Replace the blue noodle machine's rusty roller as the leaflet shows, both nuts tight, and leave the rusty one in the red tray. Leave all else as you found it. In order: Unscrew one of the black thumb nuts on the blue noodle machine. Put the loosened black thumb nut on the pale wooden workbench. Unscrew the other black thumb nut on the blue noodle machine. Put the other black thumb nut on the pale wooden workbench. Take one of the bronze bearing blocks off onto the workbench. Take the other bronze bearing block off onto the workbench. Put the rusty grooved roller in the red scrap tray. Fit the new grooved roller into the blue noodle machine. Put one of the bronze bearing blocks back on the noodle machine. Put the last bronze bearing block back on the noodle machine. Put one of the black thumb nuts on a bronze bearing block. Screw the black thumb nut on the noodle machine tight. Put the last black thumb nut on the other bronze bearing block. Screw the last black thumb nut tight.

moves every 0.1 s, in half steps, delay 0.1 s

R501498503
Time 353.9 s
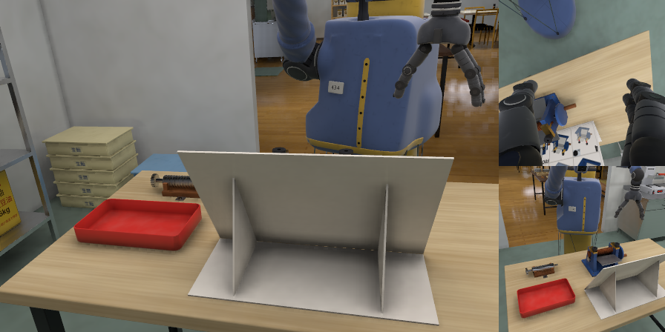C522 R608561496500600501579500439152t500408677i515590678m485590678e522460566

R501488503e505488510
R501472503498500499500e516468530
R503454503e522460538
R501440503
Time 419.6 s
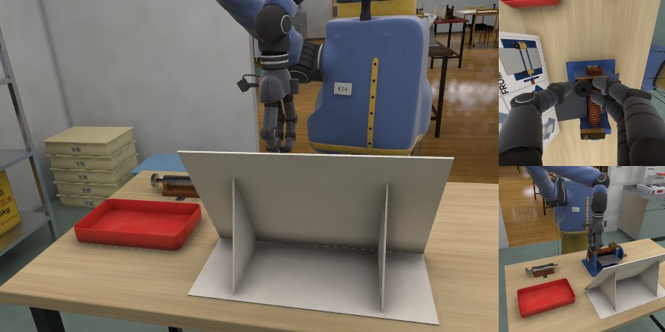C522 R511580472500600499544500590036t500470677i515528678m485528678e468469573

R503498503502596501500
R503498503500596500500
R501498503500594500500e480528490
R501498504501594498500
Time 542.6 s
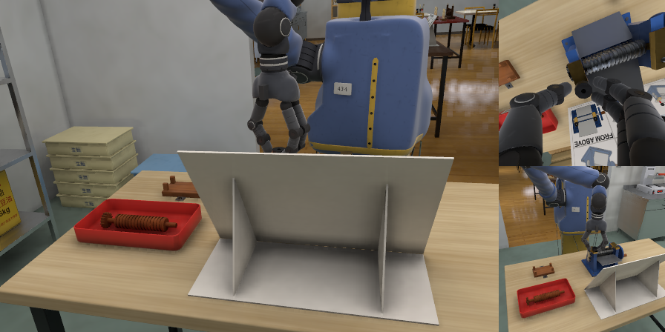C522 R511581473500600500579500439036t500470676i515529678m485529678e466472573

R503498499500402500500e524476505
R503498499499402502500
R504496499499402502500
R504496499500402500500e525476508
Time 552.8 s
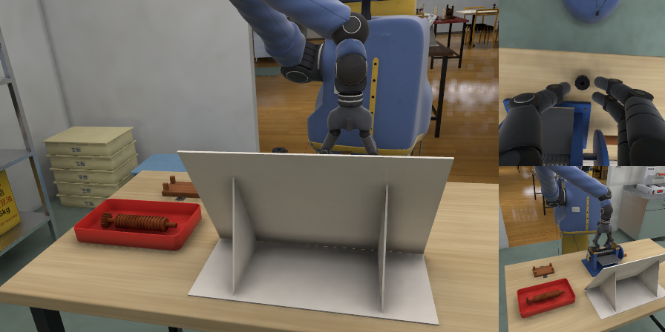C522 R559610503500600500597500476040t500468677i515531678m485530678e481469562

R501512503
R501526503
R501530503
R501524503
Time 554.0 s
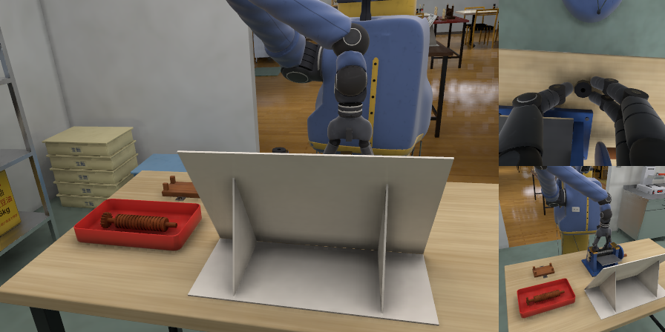C522 R558617504500600500597500475027t500474677i515523678m485522678e481473558

R502498501t500506498i500496499m500496499
Rt500513495i500490497m500489496
Rt500516493i500487495m500486494
Rt500514494i500488495m500487495
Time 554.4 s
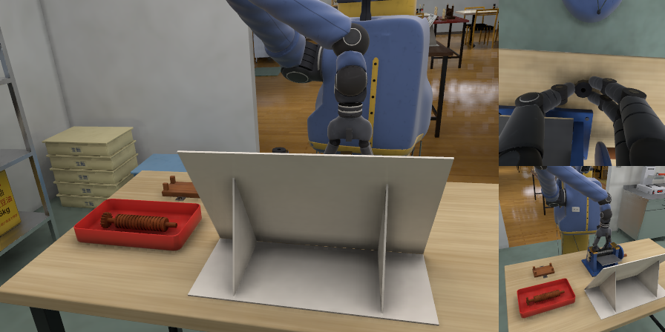C522 R558617504500600500597500475022t500477676i515521678m485521678e481473558

R502488501t500514495i500488496m500486496e500494506
R502470501t500515495i500488496e499484516
R502448501500496500500t500517494i500486496m500485495e497474529
R502428501500488500500e499464537
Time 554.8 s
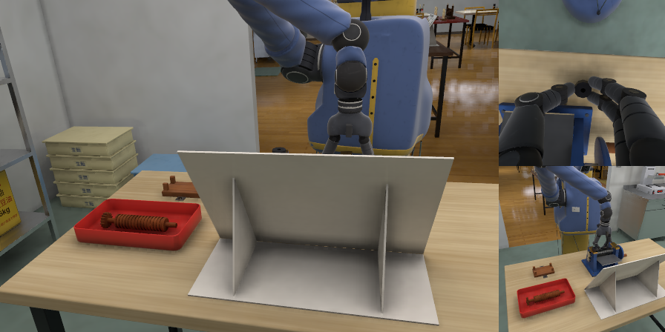C522 R558613504500600500597500476021t500477676i515520677m485520678e481471560

R504418501500466500500i500487496e505454544
R504420501500434500500i500487495e513450546
R502424501502416501500e519450548
R502424501502410501500e524450549
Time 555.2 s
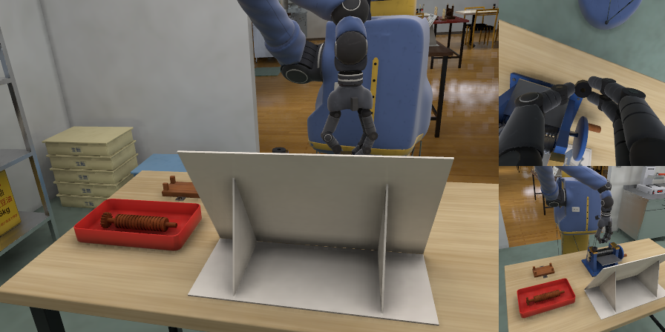C522 R558598504500600499600500504021t500477676i515520678m485520678e483461570

R502424501499408502500e526450550
R501432496499410502500t500516494i500488496m500486495e528454544
R500440492500410500500e530460539
R500450485500410500500e532466531
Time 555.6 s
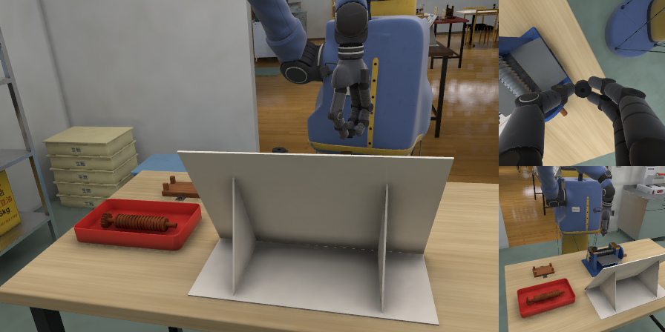C522 R558580503500600500568500574021t500477676i515520678m485520678e489449582

R498460479499410502500e536472519
R494470471499412502500e548472515
R493480462499412502500e555472511
R492488458499414502500e552482500
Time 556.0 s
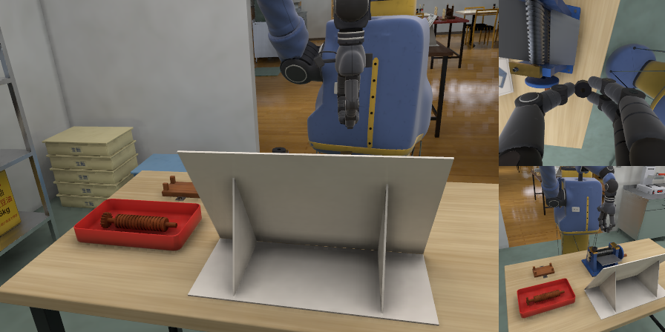C522 R557573499500600500514500599021t500477676i515520678m485520678e498442588

R491492453499412502500e547490490
R490496451498410499500e546492487
R489496448498408499500
R489496448497408501500
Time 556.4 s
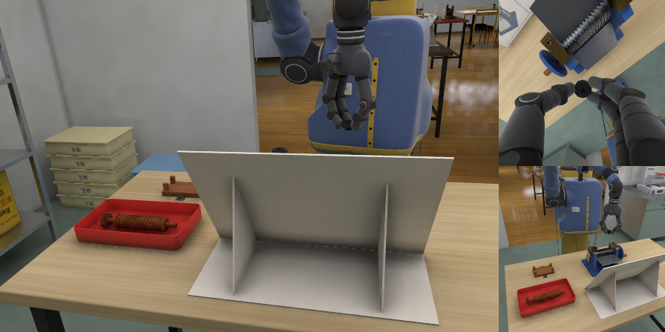C522 R554572487501600500441500581021t500477676i515520678m485520678e510438586

R491498449497406501500
R489498448497406501500t500515495e555502477
R489496446497404501500e560504477
R489496448497406501500e554508473
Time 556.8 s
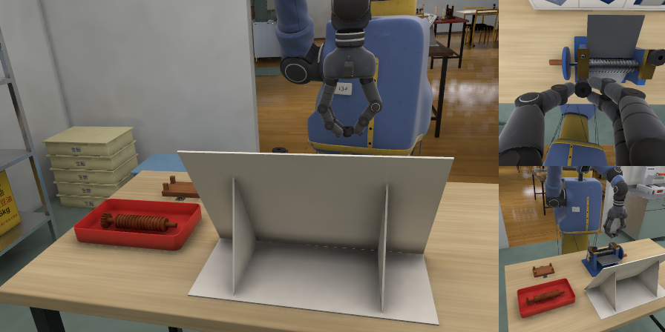C522 R551572475500600500402500520021t500477676i515520678m485520678e522438582

R488498450499410502500i500489496e545512470
R493504460500414500500t500515495m500487496e524514470
R497512476498418499500e502516473
R497510489497442501500t500514495e493512483
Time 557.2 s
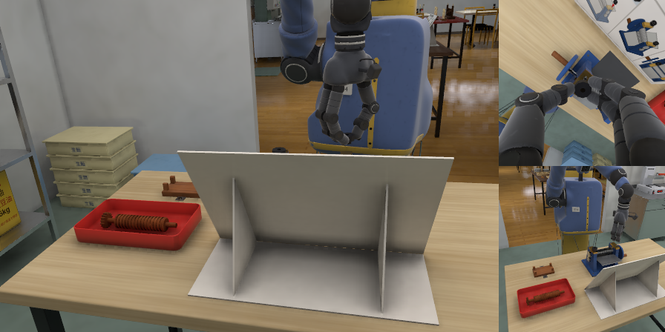C522 R549573465500600501412501453021t500477676i515520678m485520678e532440576

Re495508490
Rt500513495i500490496m500488495
R504496501500500500500
hold
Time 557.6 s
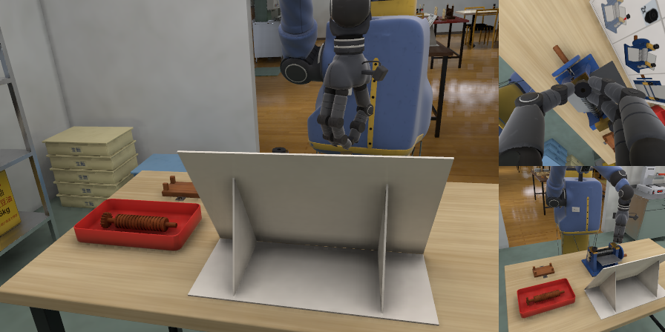C522 R548574464500600500421500438021t500477676i515520678m485520678e531441575

R502500501t500515494i500489496
R502508501t500516494i500488496m500487495
R502516501t500517494m500486495e486512483
R502520501e479514481
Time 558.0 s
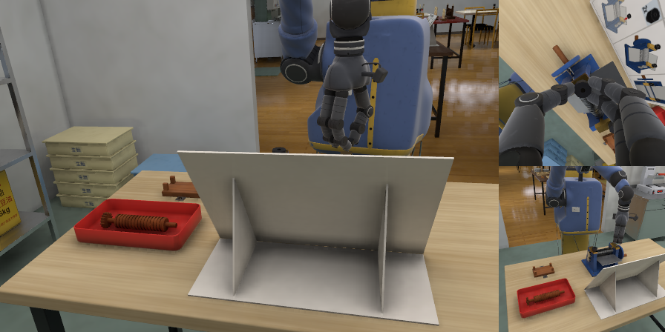C522 R548575464500600500421500438021t500477676i515520678m485520678e531441574

R500520500e479514481
R502516501e480514483
R504512501e479514485
R502506501500508500500e473516485
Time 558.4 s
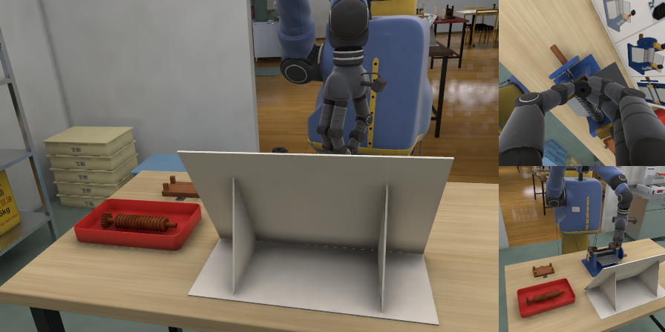C522 R548580464500600500421500438021t500477676i515520678m485520678e526444571

R502502501500520500500e461520484
R502502501500536500500
R503502499500554500500
R503502499500576500500
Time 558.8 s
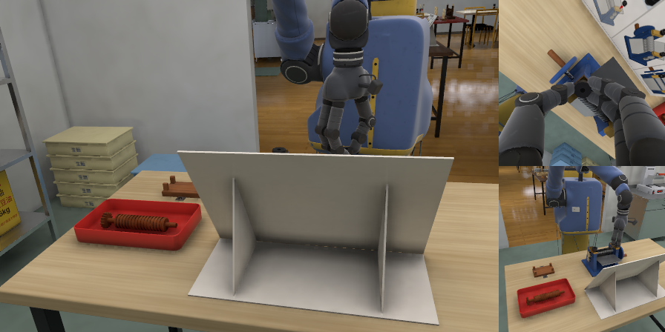C522 R548580464500600500410500456021t500477676i515519678m485520678e520446570

R502502501500596500500
R502502501500606500500
R502504501501608498500
R502504501501610498500
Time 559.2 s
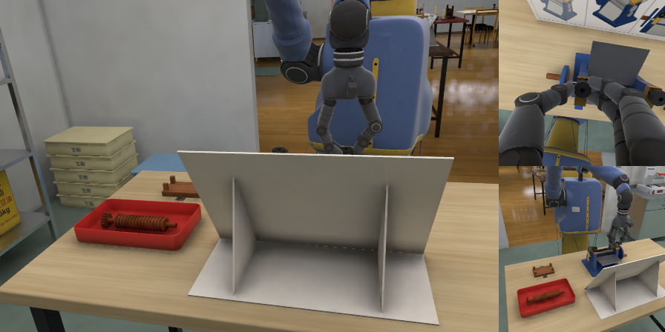C522 R548580463500600500401500516021t500477676i515519678m485520678e510451567

R502502501500606500500
R502504501502604501500
R502504501502604501500e468536475
R502504501500604500500
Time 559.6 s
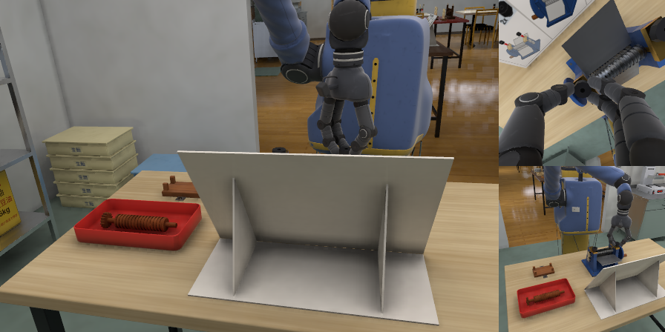C522 R548580463500600500452500588021t500476676i515519677m485520678e500458562

R502504501500604500500e467536477
R502504501501604498500
R502504501501602498500e474538477
R502504501502600501500
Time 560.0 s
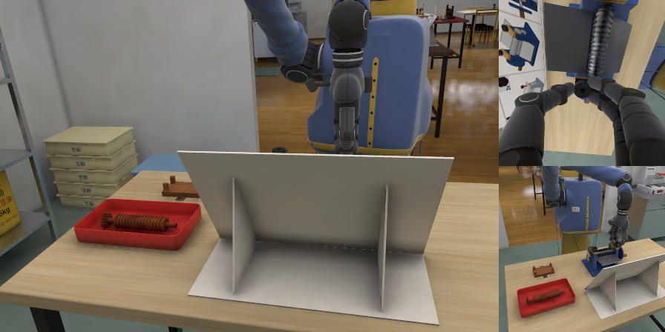C522 R548580463501600499529501596021t500477676i515519677m485520678e493465559

R504504501502600501500
R504504501500600500500e475536480
R501504503500598500500
R501504503501600498500e481534481
